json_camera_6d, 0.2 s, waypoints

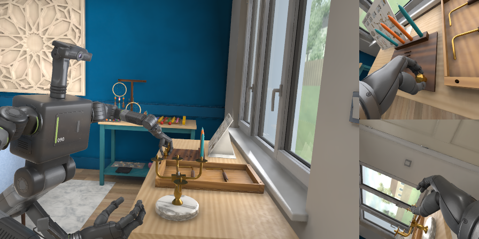R -135 227 702, 46 -50 73, 86 6 -50, 50, tips 15 14 125, 24 79 125, 6 79 125, -10 40 66, -21 39 59. L -86 206 1601, -5 99 14, -88 2 -47, 22, tips 15 -28 124, 24 -64 125, 6 -66 125, -9 -41 57, -21 -41 51. Base. Camera 499, 5 -99 -14
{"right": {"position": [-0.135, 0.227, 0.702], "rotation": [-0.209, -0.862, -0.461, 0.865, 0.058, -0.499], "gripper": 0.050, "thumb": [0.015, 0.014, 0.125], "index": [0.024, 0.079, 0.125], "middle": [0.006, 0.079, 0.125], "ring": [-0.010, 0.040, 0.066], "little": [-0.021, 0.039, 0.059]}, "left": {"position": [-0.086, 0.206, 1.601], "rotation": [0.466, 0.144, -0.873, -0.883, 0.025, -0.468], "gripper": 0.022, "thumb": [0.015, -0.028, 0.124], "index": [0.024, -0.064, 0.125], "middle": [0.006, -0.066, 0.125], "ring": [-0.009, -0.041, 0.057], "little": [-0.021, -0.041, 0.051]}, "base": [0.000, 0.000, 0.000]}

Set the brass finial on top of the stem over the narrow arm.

{"right": {"position": [-0.135, 0.227, 0.702], "rotation": [-0.207, -0.863, -0.461, 0.865, 0.059, -0.499], "gripper": 0.050, "thumb": [0.015, 0.014, 0.125], "index": [0.024, 0.079, 0.125], "middle": [0.006, 0.079, 0.125], "ring": [-0.010, 0.041, 0.065], "little": [-0.021, 0.039, 0.059]}, "left": {"position": [-0.079, 0.193, 1.557], "rotation": [0.466, 0.145, -0.873, -0.883, 0.025, -0.468], "gripper": 0.007, "thumb": [0.016, -0.036, 0.122], "index": [0.023, -0.059, 0.124], "middle": [0.006, -0.061, 0.124], "ring": [-0.010, -0.042, 0.056], "little": [-0.021, -0.041, 0.051]}, "base": [0.000, 0.000, 0.000]}
